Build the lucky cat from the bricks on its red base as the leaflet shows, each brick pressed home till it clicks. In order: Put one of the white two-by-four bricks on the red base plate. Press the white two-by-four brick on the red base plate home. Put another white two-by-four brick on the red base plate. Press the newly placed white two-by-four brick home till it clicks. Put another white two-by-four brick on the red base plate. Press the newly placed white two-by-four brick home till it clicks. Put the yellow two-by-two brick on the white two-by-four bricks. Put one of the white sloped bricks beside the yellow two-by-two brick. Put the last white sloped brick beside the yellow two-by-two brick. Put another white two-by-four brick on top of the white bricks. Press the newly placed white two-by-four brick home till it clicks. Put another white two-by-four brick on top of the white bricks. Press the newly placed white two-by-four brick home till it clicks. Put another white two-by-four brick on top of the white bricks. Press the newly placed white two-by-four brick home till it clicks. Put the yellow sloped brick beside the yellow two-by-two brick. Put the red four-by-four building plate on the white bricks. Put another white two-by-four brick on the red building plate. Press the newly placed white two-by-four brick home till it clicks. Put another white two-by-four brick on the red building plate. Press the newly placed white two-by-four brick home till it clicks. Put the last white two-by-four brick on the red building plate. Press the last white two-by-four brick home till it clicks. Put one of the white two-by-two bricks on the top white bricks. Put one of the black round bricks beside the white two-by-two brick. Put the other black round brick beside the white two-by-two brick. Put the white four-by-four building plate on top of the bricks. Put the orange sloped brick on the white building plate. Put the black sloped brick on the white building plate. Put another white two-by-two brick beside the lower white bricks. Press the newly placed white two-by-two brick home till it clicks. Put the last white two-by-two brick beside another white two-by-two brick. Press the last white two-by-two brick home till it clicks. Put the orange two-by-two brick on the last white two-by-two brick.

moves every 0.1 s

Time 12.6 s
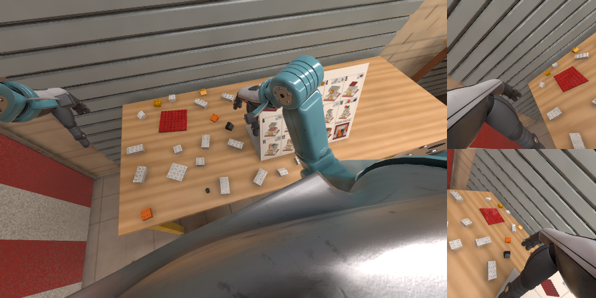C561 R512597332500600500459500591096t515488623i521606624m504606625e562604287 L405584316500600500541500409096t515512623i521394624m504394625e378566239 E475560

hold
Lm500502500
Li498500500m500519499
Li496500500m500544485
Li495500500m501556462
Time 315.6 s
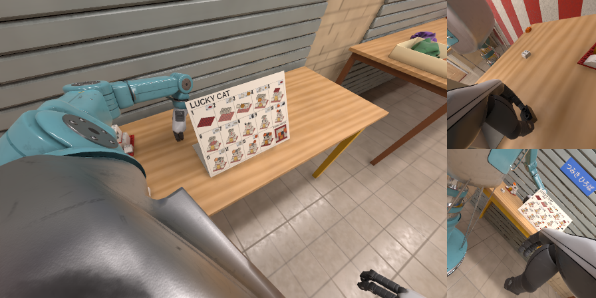C553 R583627237490598514444483581060t515510625i521584626m504585625e582581145 L447632374478595523484474595015t515475624i515433625m507456567e415562335 E545552

L518473522519468506500m500500497
L519472521518467503500
L519471519517466501500
L520471517515465498500m500499498
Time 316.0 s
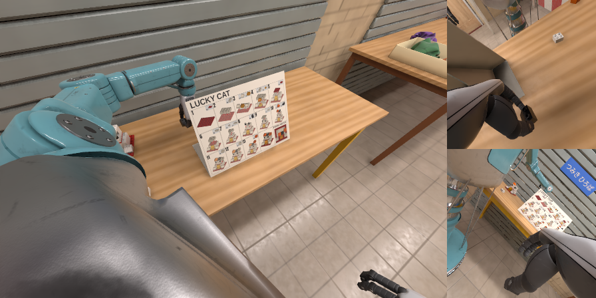C553 R583627237490598514444483581060t515510625i521584626m504585625e582581145 L454619383459586532446449567015t515475624i515433625m507456564e416559336 E545552

L521471516514465495500
L522472515513465493500
L522474514512465491500
L524476512510466488500
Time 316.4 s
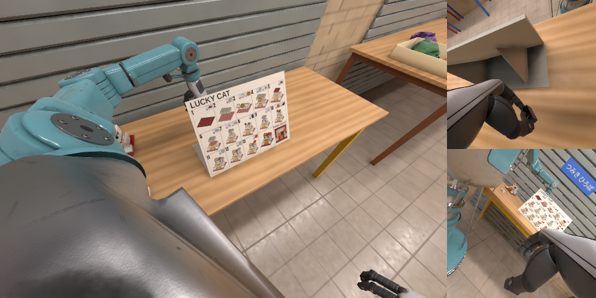C553 R583627237490598514444483581060t515510625i521584626m504585625e582581145 L463607389452584524418447521016t515475624i515433625m507455563e416557337 E545552

L525478511508466486500
L525481510506466484500
L525485510505467482500
L526489508503468480500
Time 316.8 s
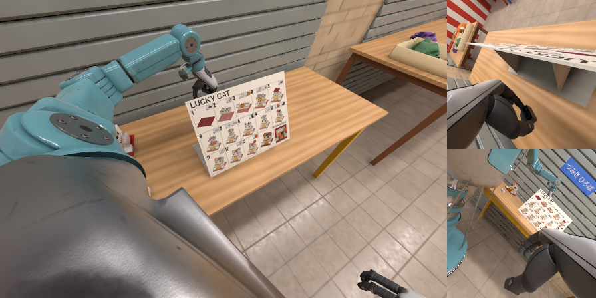C553 R583627237490598514444483581060t515510625i521584626m504585625e582581145 L475599393463592511410468472016t515475624i515433625m507455563e417557337 E545552

L526493507502470479500e496500498
L525497506500473479500
L521501504499477480500
L516503503499483484500
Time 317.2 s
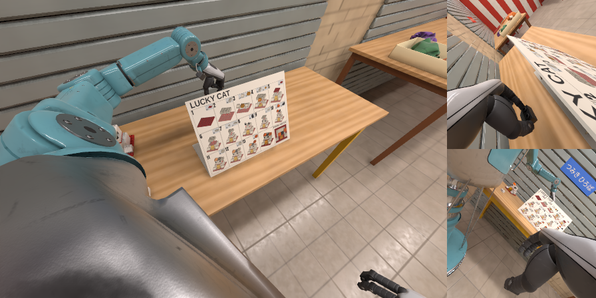C553 R583627237490598514444483581060t515510625i521584626m504585625e582581145 L486598395490599502422493437016t515475624i515433625m507455563e415558336 E545552

L510502502499489489500
L505501500
hold
L500501500500500500500
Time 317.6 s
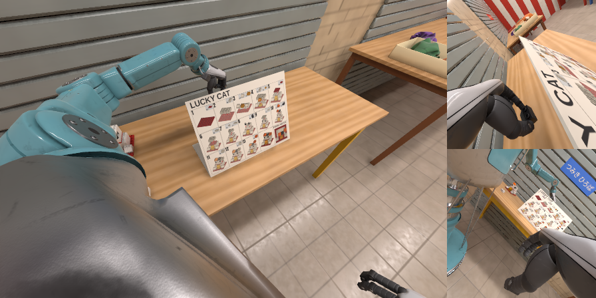C553 R583627237490598514444483581060t515510625i521584626m504585625e582581145 L489598395500600500429500430016t515475624i515433625m507455563e415559335 E545552

hold
B500500501
L500500500 B498502508
B495507521
B491512535
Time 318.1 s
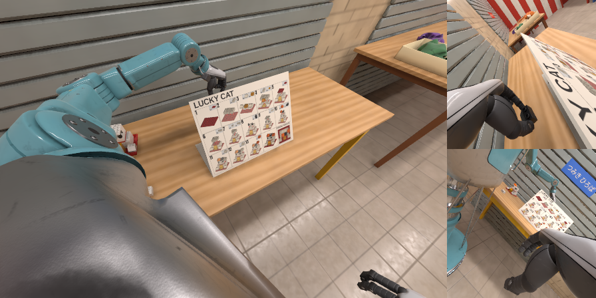C553 R583627237490598514444482581060t515510625i521584626m504585625e581581145 L489598395499600500429500430016t515475624i515433625m507455563e414559336 E545552

B488515547
B485518557
B483520565
B482521569
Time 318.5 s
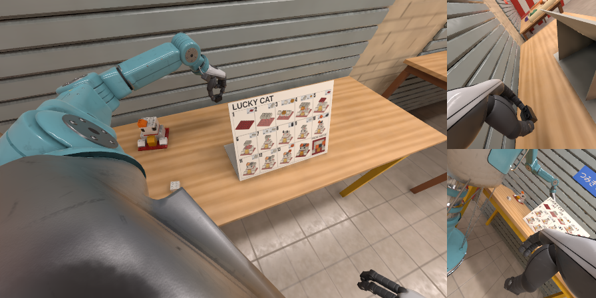C553 R583627237490598514444483581060t515510625i521584626m504585625e582581145 L489599395500600500429500430016t515475624i515433625m507455563e414559335 E545552

B482521570
B482521568
B484519562
B486516553
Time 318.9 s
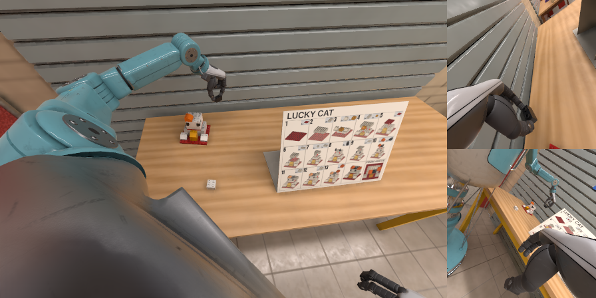C553 R583627237490599514444483581060t515510625i521584626m504585625e582581145 L489599395500600500429500430016t515475624i515433625m507455563e415559335 E545552

B489513543
B493510530
B496505516
hold
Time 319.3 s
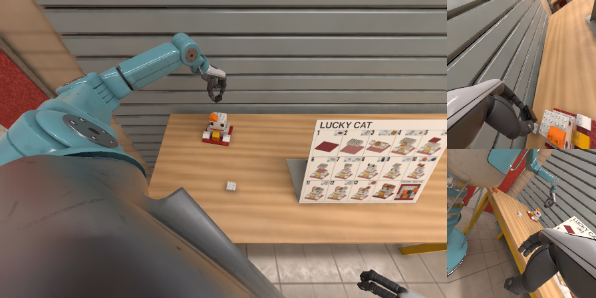C553 R583627237490599514444483581060t515510625i521584626m504585625e582581145 L489599395500600500429500430016t515475624i515433625m507455563e415559335 E545552

hold
hold
hold
Lt502491498
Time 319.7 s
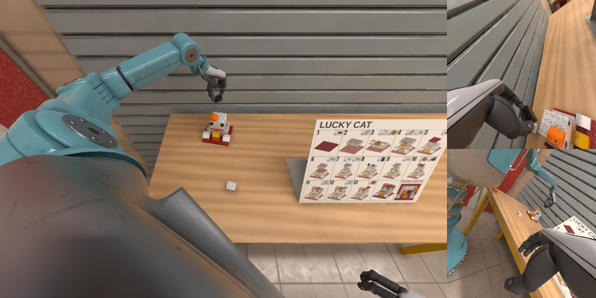C553 R583627237490598514444483581060t515510625i521584626m504585625e582581145 L489599395500600500429500430016t515475624i515433625m507455563e415559335 E545552

hold
hold
L502498496500495500500
L503498492500489500500
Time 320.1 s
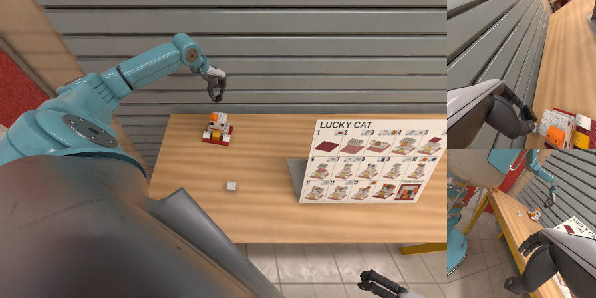C553 R583627237490598514444483581060t515510625i521584626m504585625e582581145 L490598395500600500430500428016t516475624i515433625m507455563e415559335 E545552

L505504487500480500500
L507512484500473500500
L508518482500469500500
L508521483500471500500
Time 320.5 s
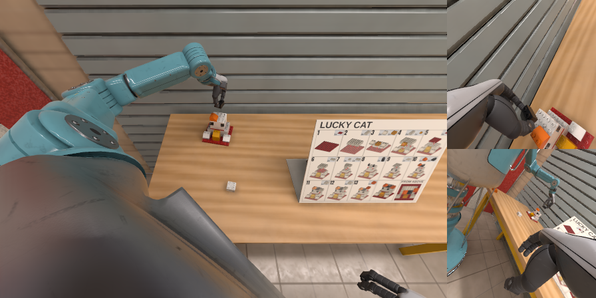C553 R583627237490598514444483581060t515510625i521584626m504585625e582581145 L492603388500600500460500408016t517475624i515433625m507455563e416564335 E545552

L506521488500480500500
L503518493500490500500
L501511497
hold
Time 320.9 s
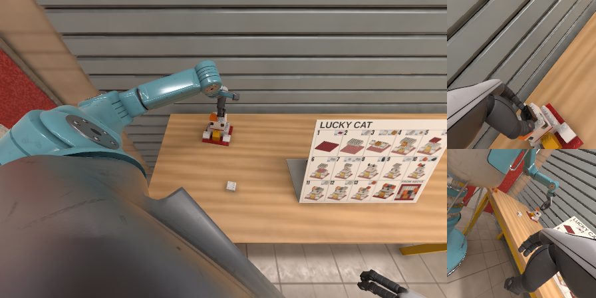C553 R583627237490598514444483581060t515510625i521584626m504585625e582581145 L494610385500600500479500402016t517475624i515433625m507455563e420570334 E545552

hold
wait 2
Lt499491498
L501500500
hold
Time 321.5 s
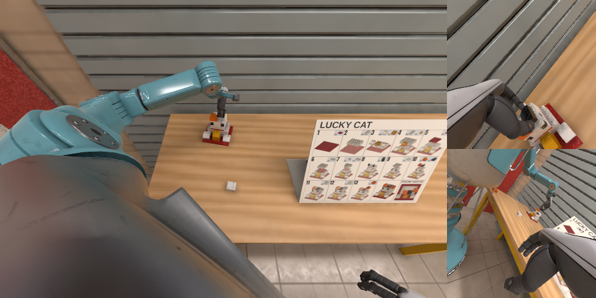C553 R583627237490598514444483581060t515510625i521584626m504585625e582581145 L494610385500600500478500402016t516475624i515433625m507455563e420570334 E545552

hold
hold
L500503501
L500507502
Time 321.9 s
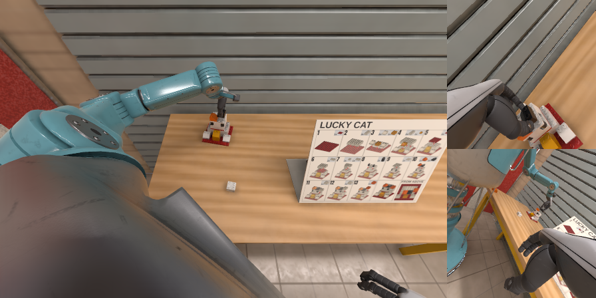C553 R583627237490598514444483581060t515510625i521584626m504585625e582581145 L494611385500600500478500402016t515475624i515433625m507455563e420570334 E545552

L500509502
L500509501
L500509500
L499508500
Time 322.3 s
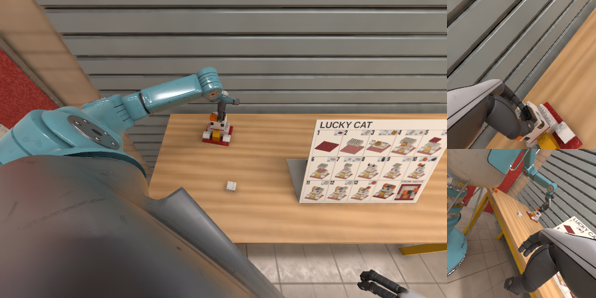C553 R583627237490598514444483581060t515510625i521584626m504585625e582581145 L494615385500600500478500402016t515475624i515433625m507455563e421571333 E545552

L498507500
L498506501
hold
L500501501
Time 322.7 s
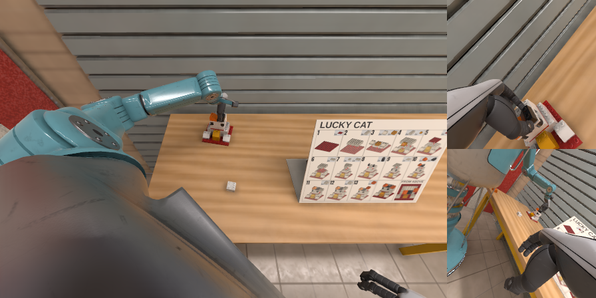C553 R583627237490598514444483581060t515510625i521584626m504585625e582581145 L493617386500600500478500402016t515475624i515433625m507455563e420572333 E545552

L500501500
L499501498
L499500499
L500500501
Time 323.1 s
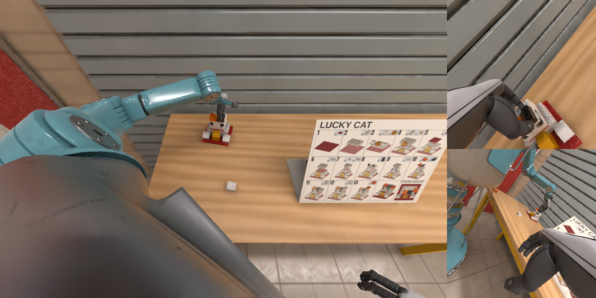C553 R583627237490598514444483581060t515510625i521584626m504585625e582581145 L493617385500600500478500402016t515475624i515433625m507455563e420572333 E545552

hold
hold
hold
L500502501t502485497i502515496m500500501
L500503501t503477493i504523492
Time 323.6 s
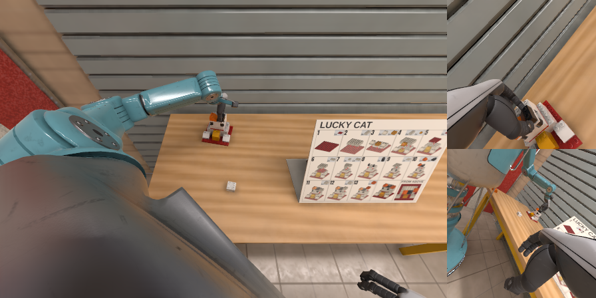C553 R583627237490598514444483581060t515510625i521584626m504585625e582581145 L493617386500600500478500402016t515475624i515433625m507455563e420572333 E545552

L500505500t503476493i504524492
L499508499t503475493
L499510498m500500499
L498512498t502475492
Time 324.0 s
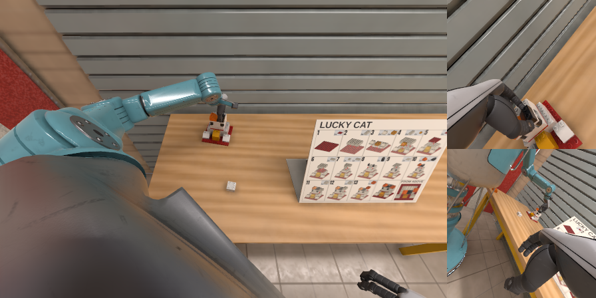C553 R583627237490598514444483581060t515510625i521584626m504585625e582581145 L493618386500600500478501402015t516474624i516434625m507455563e420573333 E545552

L499511498
L499510498
L500507499
L500504500
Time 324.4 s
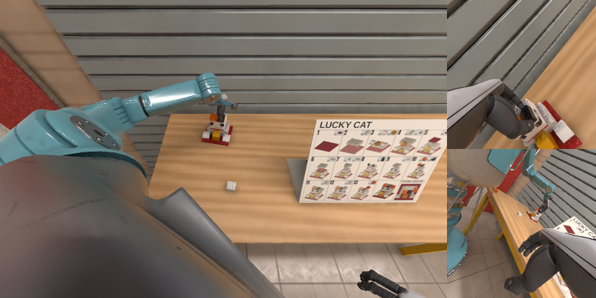C553 R583627237490598514444483581060t515510625i521584626m504585625e582581145 L493618386500600501478501402014t516474624i516434625m507455563e420573333 E545552

L500504500
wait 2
L500504500t501488497i501512497
L501503500t501500500i500501500
L500501500t500501500i500499500
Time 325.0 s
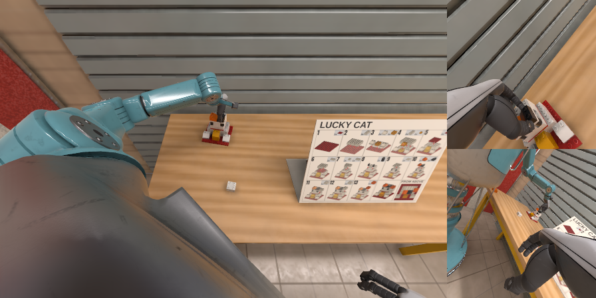C553 R583627237490598514444483581060t515510625i521584626m504585625e582581145 L493618386500600500478500402017t515476624i515433625m507455562e420573333 E545552

L500500500t500501500i500498500
L500499500t500501500i500498500
L500497500t500502500i500498500
L500489500t500508500i500491500m500501504
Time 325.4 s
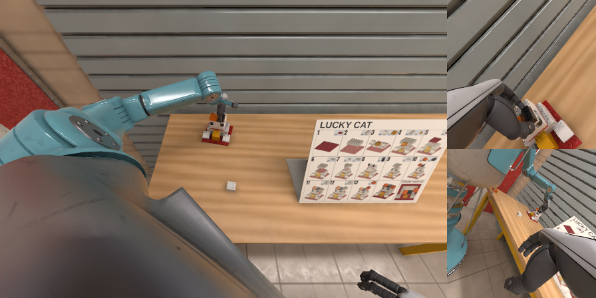C553 R583627237490598514444483581060t515510625i521584626m504585625e582581145 L493617386500600500478500402020t515478624i515430625m507455563e420572333 E545552

L500480501500501500500i500492500m500501506
L499476507501507501500t500505500
L497478514501514503500m499500506
L496484520502524506500m499500506
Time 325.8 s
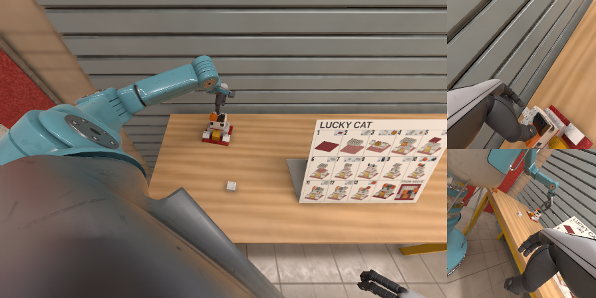C553 R583627237490598514444483581060t515510625i521584626m504585625e582581145 L493607390497600501464500407029t515484624i515423625m506456570e419568335 E545552

L496492523503533507500
L496497524505537507500m500500503
L495499524506537506500
L495501523507537505500
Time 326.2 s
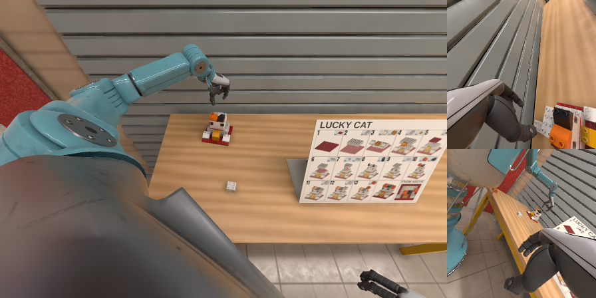C553 R583627237490598514444483581060t515510625i521584626m504585625e582581145 L491606400490599512422500438029t515484624i515423625m506456574e419563336 E545552

L495502522508538505500
L494503522508538504500
L494504523509537503500
L494505523509534502500
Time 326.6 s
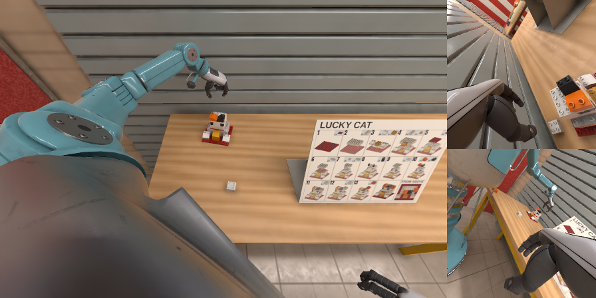C553 R583627237490598514444483581060t515510625i521584626m504585625e582581145 L488607411497596528401500487029t515484624i515423625m506456574e424563339 E545552

L494507521508530501500
L495510516505522500500
L497512511503512500500
L499508505
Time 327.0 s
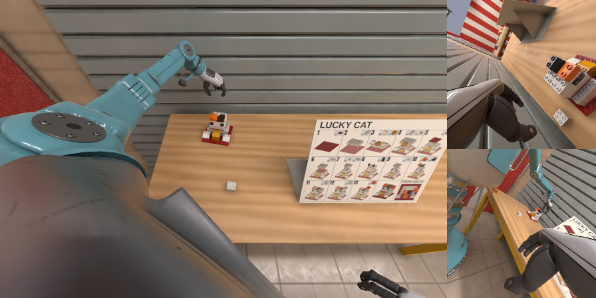C553 R583627237490598514444483581060t515510625i521584626m504585625e582581145 L487611417505594533401501514029t515484624i515423625m506456574e435564342 E545552

L499503502501501501500
hold
hold
R500501500 L500501500
R500505500e501503500 L500506500e502508500
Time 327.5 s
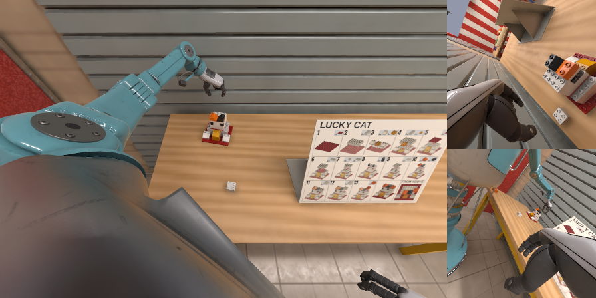C553 R583627237490598514444483581060t515510625i521584626m504585625e582581145 L487612417505594534401500514029t515484624i515423625m506456574e436564342 E545552

R500513500e503509500 L500514500e503520500
R500521500e504515500 L501523500e503529500
R500527501e504518500 L501528500e503531500
R500525500500500500500e504517500 L500525500e502528501
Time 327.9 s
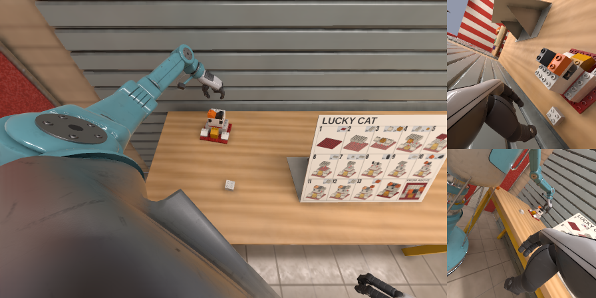C553 R581629235490598514444483581060t515510625i521584626m504585625e581580143 L485614415505594534401500514029t515484624i515423625m506456574e435568340 E545552

R500520500e504515500 L499520500e500525501
R500517500e504514499 L500517500500500500500e500524501
R500517500e504514499 L500517500e500524501
R500516500e505513499 L500516500e499524501
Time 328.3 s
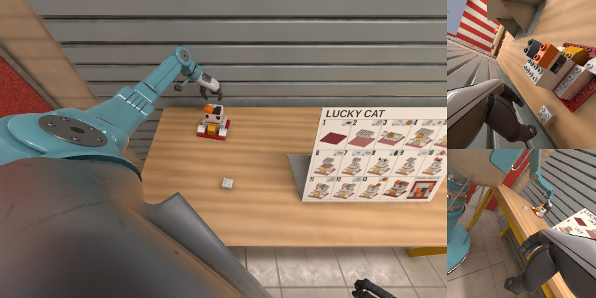C553 R578629233490599514444483581060t515510625i521584626m504585625e580578141 L483614413505594534401500514029t515484624i515423625m506456574e432571338 E545552

R500511500e507509498 L500510500e497522502
L500502500e498513501
R500500500
hold
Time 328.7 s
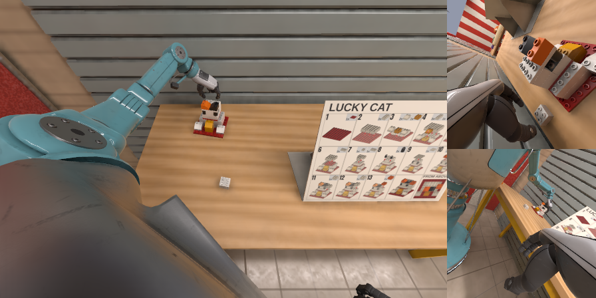C553 R577626231490599514444483581060t515510625i521584626m504585625e580574138 L481610411505594534401500514029t515484624i515423625m506456574e430571336 E545552

hold
hold
L499508500500501500500
L499515500
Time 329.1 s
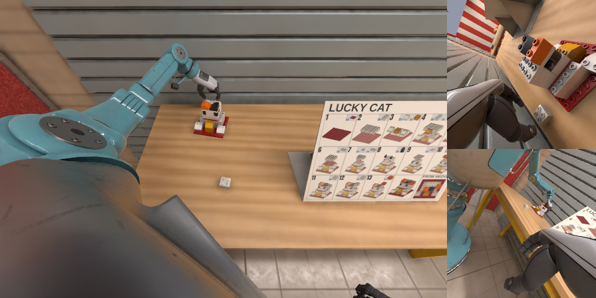C553 R577626231490599514444483581060t515510625i521584626m504585625e580575138 L481612411505594534401500515029t515484624i515423625m506456574e430572336 E545552

L499519501500501500500
L500520500
L500518500
L500514500
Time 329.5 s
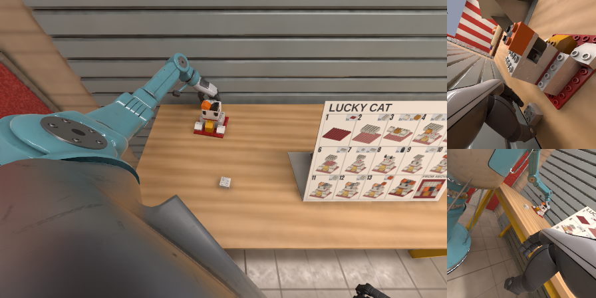C553 R577626231490599514444483581060t515510625i521584626m504585625e580575138 L481620411506594534401500516029t515484624i515423625m506456574e432574336 E545552

L500508500
hold
hold
hold
Lt500494500i500506500
